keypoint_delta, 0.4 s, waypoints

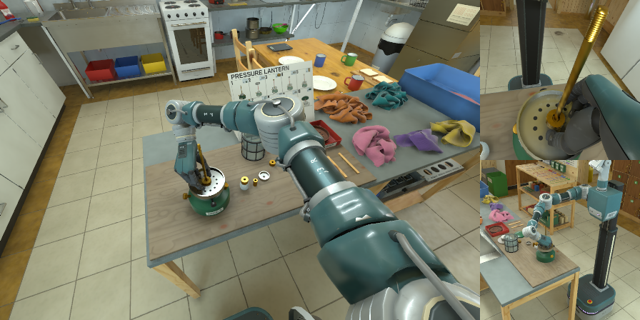R -112 503 362, 40 91 -10, -26 0 -97, 22, tips 15 21 124, 15 73 125, 6 44 74, -10 40 66, -22 39 59. Base. Head -20 48. Camera 625, 0 74 67, 100 0 0

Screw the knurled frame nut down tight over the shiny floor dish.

R510500449446498581516498605t500500500i500500500m500500500r500500500l500500500 B500500500
